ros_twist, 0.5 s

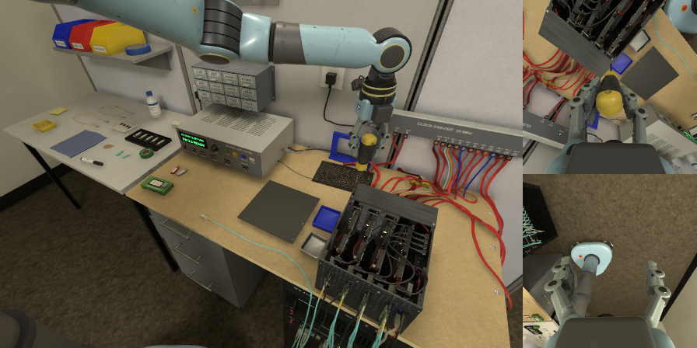R 506 -241 1056, -5 0 -100, 0 -100 0, 104. L 360 683 1044, 1 1 -100, -82 -58 -1, 32. Camera 423 132 1419, -42 63 -65, 86 51 -6

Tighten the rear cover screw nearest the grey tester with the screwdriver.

right_twist: {linear: {x: 0.000, y: 0.000, z: 0.000}, angular: {x: 0.00, y: 0.00, z: 0.00}}
right_gripper: {position: 0.104}
left_twist: {linear: {x: 0.007, y: -0.007, z: 0.000}, angular: {x: 0.02, y: 0.01, z: -2.18}}
left_gripper: {position: 0.000}
